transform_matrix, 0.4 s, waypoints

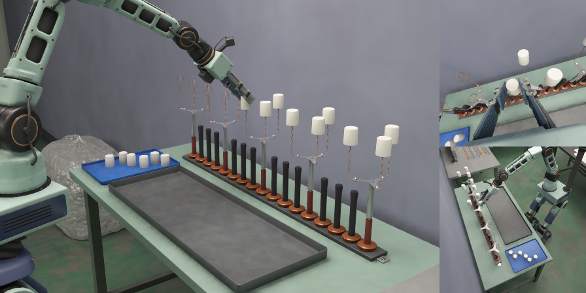R 706 -140 326, 68 -19 -71, -26 -96 0, 32. Base. Camera -505 -1156 696, 70 64 -32, 67 -74 -2
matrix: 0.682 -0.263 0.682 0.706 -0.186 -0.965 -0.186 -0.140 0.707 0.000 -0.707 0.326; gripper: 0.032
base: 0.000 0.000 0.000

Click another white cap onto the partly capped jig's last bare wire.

matrix: 0.688 -0.265 0.675 0.704 -0.189 -0.964 -0.186 -0.141 0.700 0.000 -0.714 0.317; gripper: 0.000
